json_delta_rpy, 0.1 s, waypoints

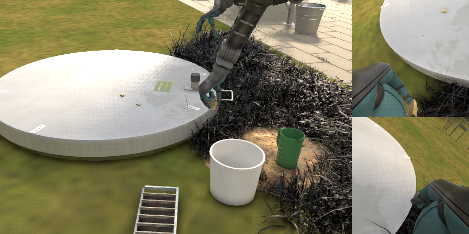R 509 -111 327, 0 0 -100, 100 0 0, 96, tips 15 -12 123, 21 106 124, 4 106 125, -13 107 122. L 71 474 223, -20 -23 -95, -64 -71 30, 11, tips 15 -27 124, 16 -61 125, 6 -44 64, -11 -43 57. Base. Camera -569 1527 801, 54 -70 -46, -78 -63 3

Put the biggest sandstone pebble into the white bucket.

{"right": {"position": {"x": -0.9, "y": -0.8, "z": 0.2}}, "left": {"position": {"x": -7.1, "y": 32.8, "z": 0.0}, "rotation": {"roll": -0.3, "pitch": 0.3, "yaw": 0.0}, "grip": 0.00, "thumb": {"thumb_x": 0.6, "thumb_y": -5.4, "thumb_z": -1.1}, "index": {"index_x": 0.7, "index_y": 5.6, "index_z": -1.5}, "middle": {"middle_x": 0.0, "middle_y": 0.1, "middle_z": 2.0}, "ring": {"ring_x": 0.0, "ring_y": 0.5, "ring_z": 1.1}}, "base": {"forward": 0.1, "left": 0.2, "turn_left": 0.0}}
